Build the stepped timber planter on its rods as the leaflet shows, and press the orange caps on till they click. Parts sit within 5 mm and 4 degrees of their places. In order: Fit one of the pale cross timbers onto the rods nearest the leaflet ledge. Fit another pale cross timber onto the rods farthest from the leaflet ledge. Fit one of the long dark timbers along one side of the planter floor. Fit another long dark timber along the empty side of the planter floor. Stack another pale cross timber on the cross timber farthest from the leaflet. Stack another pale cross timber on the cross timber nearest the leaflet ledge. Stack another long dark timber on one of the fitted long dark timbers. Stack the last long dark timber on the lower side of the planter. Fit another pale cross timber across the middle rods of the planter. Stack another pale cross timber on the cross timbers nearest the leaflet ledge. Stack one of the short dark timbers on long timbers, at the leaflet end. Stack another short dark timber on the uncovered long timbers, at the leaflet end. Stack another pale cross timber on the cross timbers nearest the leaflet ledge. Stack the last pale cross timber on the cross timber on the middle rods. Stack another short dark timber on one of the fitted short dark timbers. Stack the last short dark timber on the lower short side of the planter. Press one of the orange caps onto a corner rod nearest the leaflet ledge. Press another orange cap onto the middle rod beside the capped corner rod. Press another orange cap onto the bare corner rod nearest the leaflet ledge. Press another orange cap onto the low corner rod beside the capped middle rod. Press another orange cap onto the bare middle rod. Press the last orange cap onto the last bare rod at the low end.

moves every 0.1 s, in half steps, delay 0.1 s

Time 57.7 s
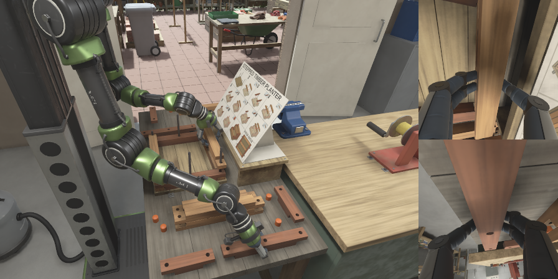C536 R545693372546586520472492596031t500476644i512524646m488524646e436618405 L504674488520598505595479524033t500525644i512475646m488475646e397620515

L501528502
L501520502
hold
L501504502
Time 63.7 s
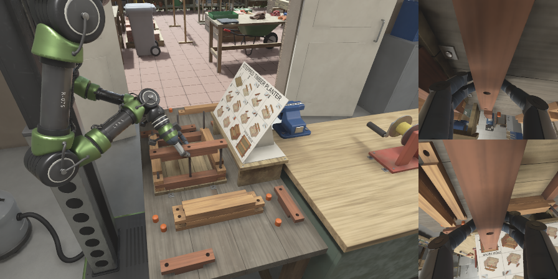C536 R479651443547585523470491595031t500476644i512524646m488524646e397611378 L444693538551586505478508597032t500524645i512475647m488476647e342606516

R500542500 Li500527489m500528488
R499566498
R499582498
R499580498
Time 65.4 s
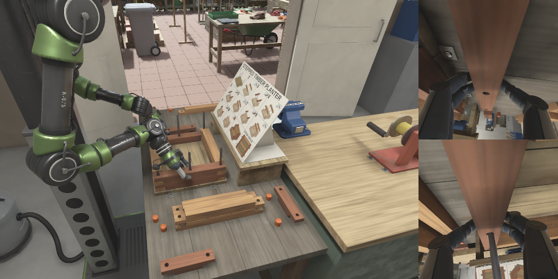C536 R479680443547585523470491595031t500476644i512524646m488524646e397612379 L444693538551586505478508597031t500524644i512475646m488475647e342605516

R500498500t500498500i500501500m500501500 L501424497
R500492500t500498500i500502500m500502500 L504404495
R502476499t500497500i500503500m500503500 L508386489
R502454499t500492500i500508500m500508500 L514380483
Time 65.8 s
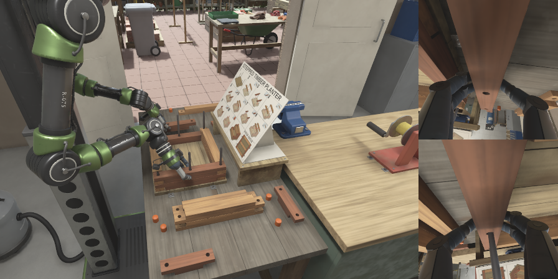C536 R479679443547585523470491595037t500473645i512527647m488527647e397612379 L444682538551586505478508597031t500524644i512475646m488475647e339603516

R499424498t500488501i500511500m500511500 L524382469499498498500
R500398500t500491501i500509500m500509500 L534386454
R499382498498500501500 L547392440499500498500
R504378495 L553396430
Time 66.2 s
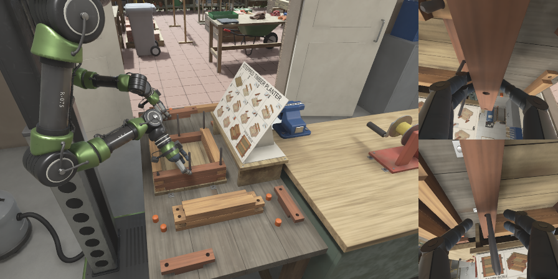C536 R479667443547585523470491595056t500463645i512536647m488536647e396611378 L448661533551586505477508597031t500524644i512475646m488475647e339603525

R515384478496502505500t500499500 L555404426500502500500
R528400455490502508500 L554418429501504502500
R545446425486504512500 L541458445
R558496402481504515500 L528496464
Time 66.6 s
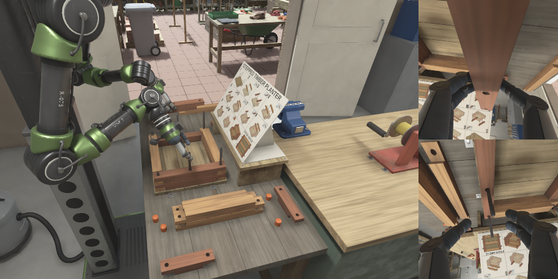C536 R482645438544588519471494595060t500461645i512538647m488538647e393612384 L458643519551586505478508597031t500524644i512475646m488475647e358612533

R567538390478504519500 L511512483
R570560391478504522500 L503510494
R574574395480504525500
R578580402482504530500
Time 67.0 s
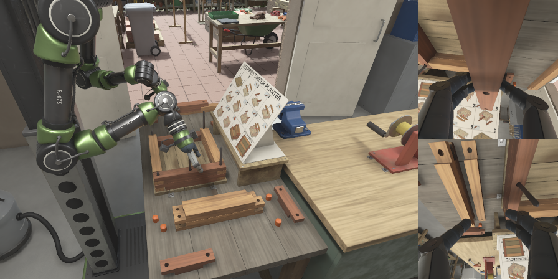C536 R492650421535593509473501596060t500461645i512538647m488538647e392615397 L460644516551586505479507597031t500524644i512475646m488475647e360613533

R583588415487504539500
R585588430491504546500
R568580453495502541500
R545564475498502529500
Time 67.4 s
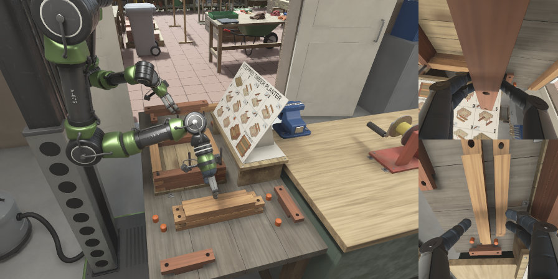C536 R508667404509600500475502597060t500461645i512538647m488538647e416620410 L460644516551586504479507597031t500524644i512475646m488475647e360613533

R519538489499500514500 Lt500469486i500528488m500529488
R505516497
hold
hold
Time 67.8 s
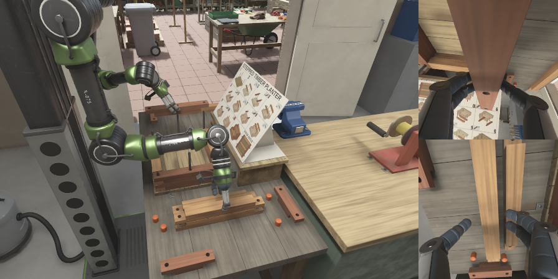C536 R512674402499600500475500597060t500461645i512538647m488538647e422620410 L461644516551586504479507597031t500524644i512475646m488476647e360613533

hold
R499512503502502499500t500504500i500496500m500496500 L499504503497502499500
R499524503t500505500i500495500m500495500 L497510504496504497500
R497536504t500505500i500495500m500495500 L497518504
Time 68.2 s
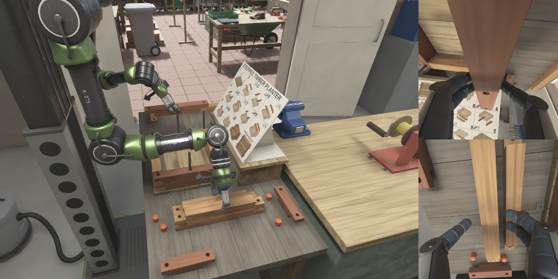C536 R512675402499600500475500597057t500463646i512536647m488536647e422620410 L461645516551586503480508598031t500524644i512475646m488476647e359612533

R497538502t500505500i500495500m500495500 L497522502
R498534501t500505500i500495500m500495500 L497524499
R499528498t500505500i500495500m500495500 L497524499
R499516498t500505500i500495500m500495500 L497516499
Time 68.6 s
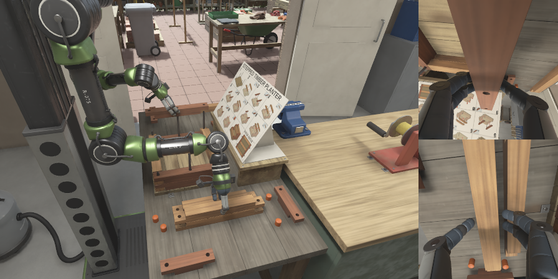C536 R512681403500600500475500597046t500468646i512531647m488531647e422620410 L461648516552586502481509598031t500524644i512475646m488476647e357612533

Rt500505500i500495500m500495500
Rt500505500i500495500m500495500
Rt500505500i500495500m500495500
R498500501t500506498i500495499m500495499
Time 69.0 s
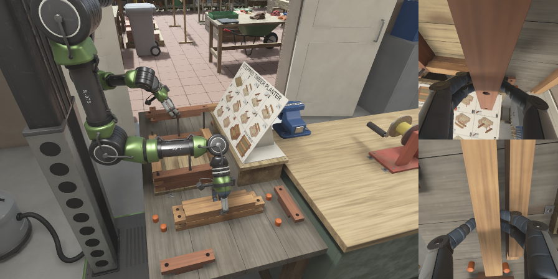C536 R512683403500600500475500597035t500474646i512526647m488526647e422620410 L461651516552586502481509598031t500524644i512475646m488476647e357612533

Rt500519493i500486496m500486496
Rt500531486i500476491m500476491
Rt500533483i500473489m500473489
Rt500533484i500472489m500472489
R497498499t500532485
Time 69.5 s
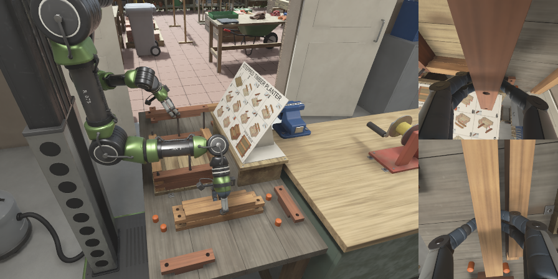C536 R512683403500600500476500597031t500477644i512525647m488525647e422620410 L461650516552586502481509598031t500524644i512475646m488476647e357612533

L497498499
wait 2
L497518499
L496540500
L496568500
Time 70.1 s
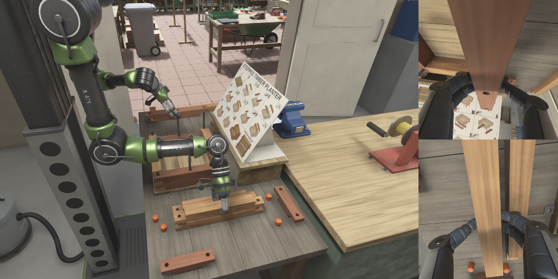C536 R512683403500600500475500597031t500477644i512525647m488525647e422620410 L460654516552586502481509598031t500524644i512475646m488476647e357611533

L496582500
L496580500
L497570502501500497500
L497558502
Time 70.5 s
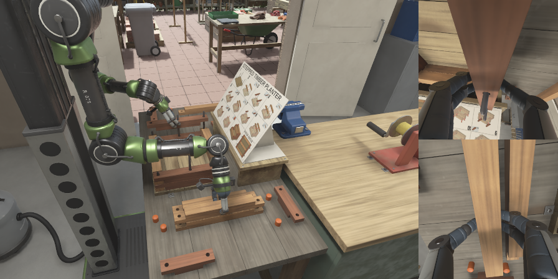C536 R512683403500600500475500597031t500477644i512525647m488525647e422620410 L460668517552585502481509598031t500524644i512475646m488476647e356611534

L497552502
L497544502
L497540502
L497532502
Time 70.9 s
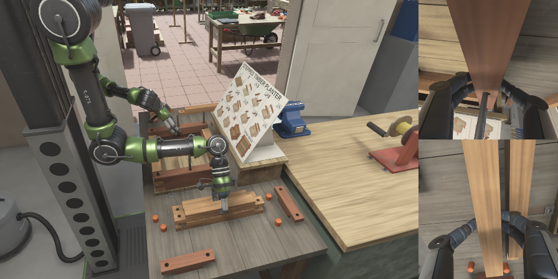C536 R512683402500600500476500597031t500477644i512525647m488525647e422620410 L460676517553585502481509598031t500524644i512475646m488475647e357611533

L497526502t500470487m500530487
L497514502
hold
hold
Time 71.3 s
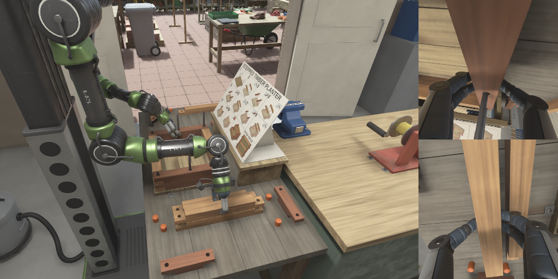C536 R512683402500600500476500597031t500477644i512525647m488525647e422620410 L460680517553585502481509598031t500524644i512475646m488475647e357612533

R498476501 Lt500477491i500522492m500523491
R498450501 L498498501t500492498i500508498m500508498
R498418501499500498500 L498496501t500501500i500499500m500499500
R498396501 L498492501t500502500i500498500m500498500
R498382501 L498474501t500503500i500497500m500497500
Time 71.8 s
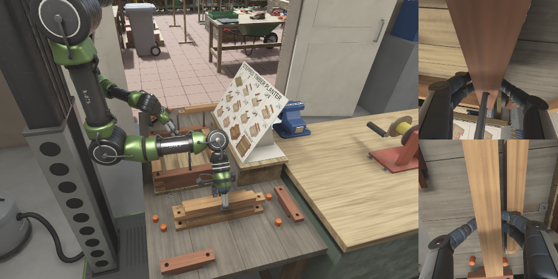C536 R512674403500600500476500597031t500477644i512525647m488525647e421620410 L460679517552585502481509598035t500526645i512473646m488473647e357612533

R497378502500498500500t500531486i500471488m500471488 L498452501t500504500i500497500m500497500
R492378511500492500500 L498422501t500512501i500489500m500489500
R486382524501484502500 L497396499i500491500
R472398548501468502500 L498380501m500493500
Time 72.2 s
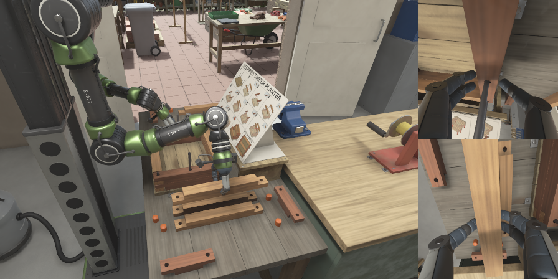C536 R511652404501600500473500596031t500477644i512525647m488525646e424620411 L460670517552585502481509598050t500534645i512466647m488467647e356611534

R460420572501454502500 L500376504499498503500
R448450593501442502500 L509382525500494504500
R445476603503434501500 L518398549499488507500t500501500
R442494610503432501500 L531448581499482514500
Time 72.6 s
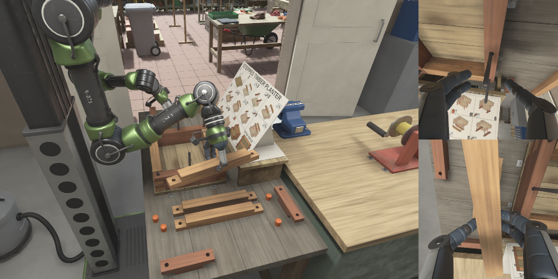C536 R506640415500600500451500587031t500477644i512525647m488525646e421620410 L461651518551586503480509597058t500538646i512463647m488462647e356611532

R441500613503430501500 L545498606498476517500
R440502615503430501500 L551540621497476520500
R441504620503430501500 L552560627498478522500
R441504624503432501500 L552568627496482523500
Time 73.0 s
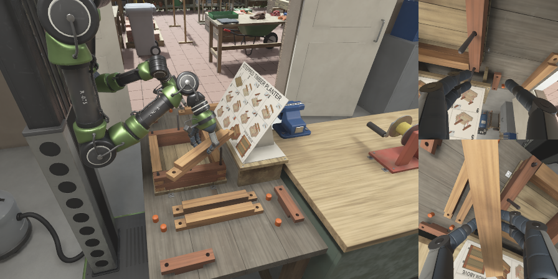C536 R494639437499600500416499555031t500477644i512525647m488525646e413620405 L469648538540591507465508593059t500539646i512463647m488462647e371617516

R439504625501432502500 L551568629496488523500
R438504628502432503500 L551566629496494521500
R436504629502430503500 L552564631496498521500
R437504626501432502500 L552560631496504523500
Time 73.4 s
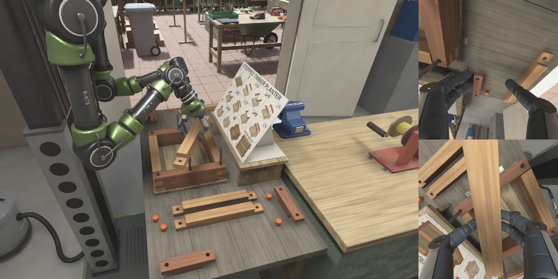C536 R485640456498600500402498521031t500477644i512525647m488525646e414620404 L476659558528596507459506591059t500539646i512463647m488462647e386620515

R441504617503438501500 L552558631496508523500
R453514592503452501500 L552556631496514523500
R469522563503468501500 L552556631496516523500
R482520533501482502500 L551552629498520522500
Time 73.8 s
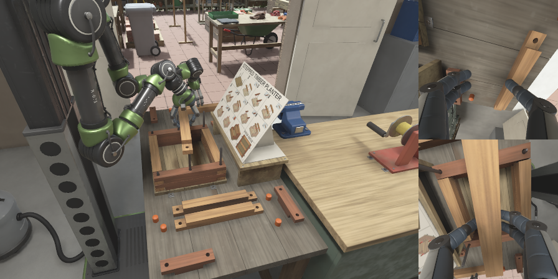C536 R474641478498600499402498480031t500477644i512525647m488525646e418620407 L487671585513599502463503593059t500539646i512463647m488462647e412617528

L548550620500520521500
L538548589500518516500
R499498498503500501500 L525544557501512511500
L512530525
